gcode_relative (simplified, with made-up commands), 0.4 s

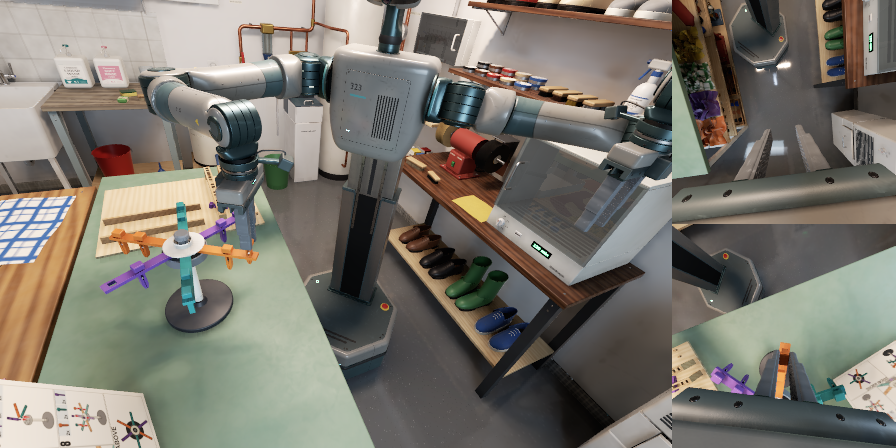R 615 -109 1144, -1 0 -100, 96 27 -1, 17. L 362 553 1272, -1 0 -100, -70 71 1, 44. Base. Camera 1033 217 1595, -76 -24 -60, -37 92 10

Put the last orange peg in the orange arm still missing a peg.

T1 G91 G1 X-0.3 Y0.1 Z-21.8 A0.2 B0.1 C0.0 S9.0
